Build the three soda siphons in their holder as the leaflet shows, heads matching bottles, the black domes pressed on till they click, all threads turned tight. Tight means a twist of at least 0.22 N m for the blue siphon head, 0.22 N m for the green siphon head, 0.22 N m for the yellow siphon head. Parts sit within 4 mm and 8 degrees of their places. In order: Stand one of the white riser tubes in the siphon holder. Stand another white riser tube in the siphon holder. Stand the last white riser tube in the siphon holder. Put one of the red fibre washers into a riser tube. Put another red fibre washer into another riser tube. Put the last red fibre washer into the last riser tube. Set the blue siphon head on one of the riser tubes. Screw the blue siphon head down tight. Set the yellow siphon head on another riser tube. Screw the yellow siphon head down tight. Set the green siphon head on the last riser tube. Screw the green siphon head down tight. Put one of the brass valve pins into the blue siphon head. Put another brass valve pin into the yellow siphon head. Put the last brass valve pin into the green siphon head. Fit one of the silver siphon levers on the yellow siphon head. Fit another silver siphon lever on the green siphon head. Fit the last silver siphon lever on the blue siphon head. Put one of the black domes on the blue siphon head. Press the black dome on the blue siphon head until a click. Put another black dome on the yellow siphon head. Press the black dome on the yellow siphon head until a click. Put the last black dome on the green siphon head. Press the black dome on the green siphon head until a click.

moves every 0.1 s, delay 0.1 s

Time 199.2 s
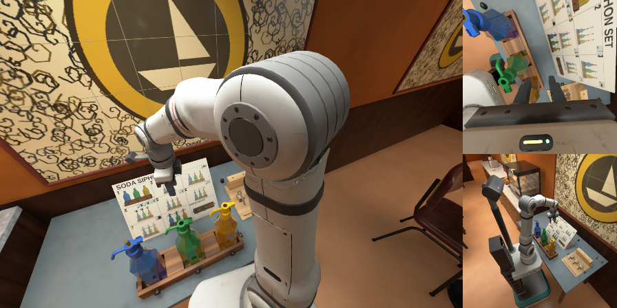C541 R452623343500600500483500598034e511521287

R527524544
R527524544
R527525544
R526525543
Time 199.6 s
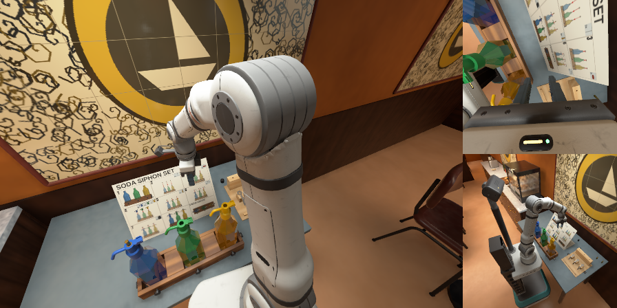C541 R462632360499600500483500598034e509524298

R526525543
R527524543
R527524543
R527524543
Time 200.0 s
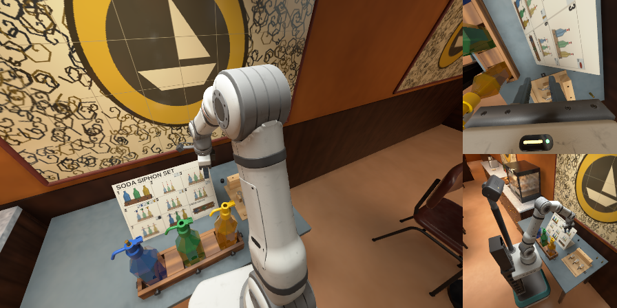C541 R474643380499600500483500598034e507529312

R526524543
R527524543
R527524543
R527524543
